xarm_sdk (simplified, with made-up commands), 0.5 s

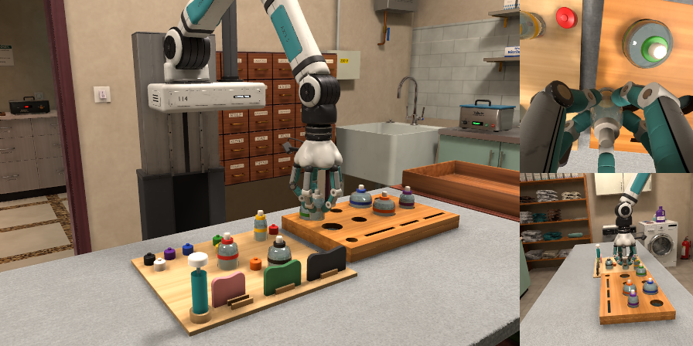R 585 135 93, 0 0 -100, 64 77 0, 30, tips 0 -22 146, 22 -7 146, 14 19 146, -13 19 146, -21 -7 146. Base. Camera 1358 -375 382, -88 42 -23, 43 90 -1
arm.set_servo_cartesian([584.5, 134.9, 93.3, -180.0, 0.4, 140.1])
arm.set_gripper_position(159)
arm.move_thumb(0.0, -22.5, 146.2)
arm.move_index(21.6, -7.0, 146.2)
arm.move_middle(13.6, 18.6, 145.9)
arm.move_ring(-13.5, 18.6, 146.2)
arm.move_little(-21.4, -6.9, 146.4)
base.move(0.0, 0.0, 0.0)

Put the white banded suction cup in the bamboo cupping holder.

arm.set_servo_cartesian([582.1, 241.2, 88.8, -180.2, 0.2, 140.1])
arm.set_gripper_position(80)
arm.move_thumb(0.0, -12.9, 141.7)
arm.move_index(6.8, -2.1, 138.4)
arm.move_middle(5.5, 6.7, 138.9)
arm.move_ring(-5.1, 6.6, 138.9)
arm.move_little(-7.2, -2.2, 138.8)
base.move(-0.1, 0.0, 0.0)
